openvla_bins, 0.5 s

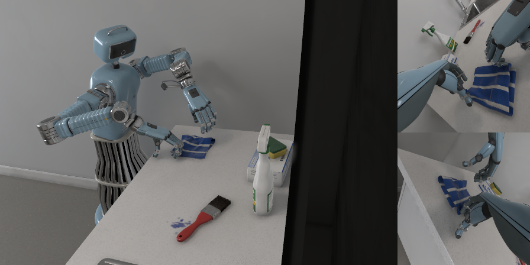R -135 84 1382, -2 92 38, 99 -2 11, 59, tips 16 52 128, 25 127 127, 6 128 127, -11 128 122, -28 131 106. L 6 -33 1423, 12 74 66, -45 -55 70, 60, tips 16 -51 128, 25 -128 127, 7 -127 127, -11 -128 123, -27 -131 106. Camera 758, -8 -87 -49

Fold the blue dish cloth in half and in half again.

127 128 128 128 128 128 139 128 128 128 127 128 128 128 128 128 128 128 128 128 128 128 124 130 127 115 124 126 143 128 128 128 128 128 128 128 128 128 128 128 128 128 128 128
